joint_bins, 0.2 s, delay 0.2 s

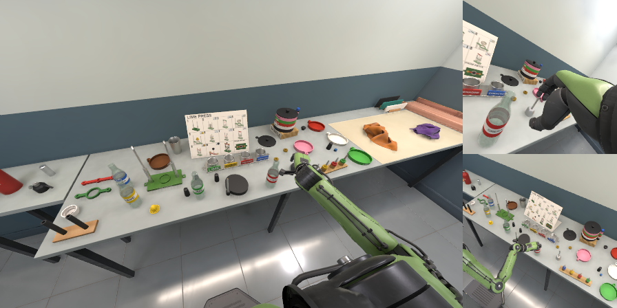R joints -5 50 113 -63 68, 511 -449 236, 38 -16 -91, 70 -60 40, 50, tips 15 14 124, 24 79 126, 6 79 125, -10 40 66. Torso joints 883. Base. Camera 128 -26 783, 69 -22 -69, -30 -95 0

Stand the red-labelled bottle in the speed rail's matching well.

163 106 108 95 102 132 128 128 128 128 128 128 128 128 128 128 128 128 128 128 128 128
